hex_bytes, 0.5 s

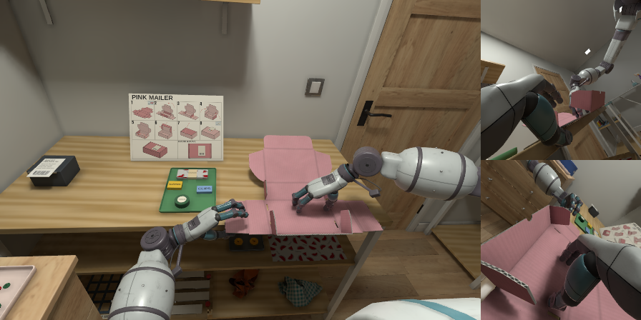R 303 625 631, -2 98 18, -100 -1 -7, 86, tips 21 5 154, 30 111 155, 6 111 154. L 23 621 538, 85 39 37, -36 92 -15, 70, tips 21 -13 153, 30 -103 155, 6 -103 155. Base. Camera 649, 3 56 83, 100 -6 0

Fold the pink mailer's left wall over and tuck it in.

8008008008008008004D28008008007F97F47F380080080086C3898657E989F8456A3800800800800800800800800800800800800
